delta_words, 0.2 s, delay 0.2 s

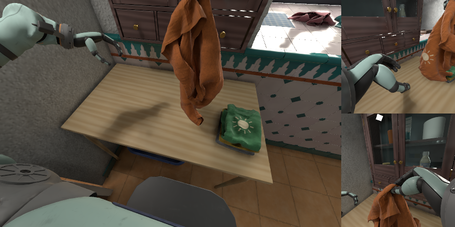R 62 66 356, -75 58 32, 19 -28 94, 0, tips 14 34 106, 18 44 106, 4 40 106. L -201 232 404, 63 73 -26, -51 13 -85, 46, tips 13 -10 104, 18 -69 105, 4 -68 105. Base. Head 15 48. Camera 1368, -2 82 58, 100 2 0

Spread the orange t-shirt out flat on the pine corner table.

R right 11 near 3 tipaway 0t504535480i497477488m501488493 L right 9 up 3 near 3 tipaway 0 open 1t500501500i499499500m500500499 B500499500 E500500
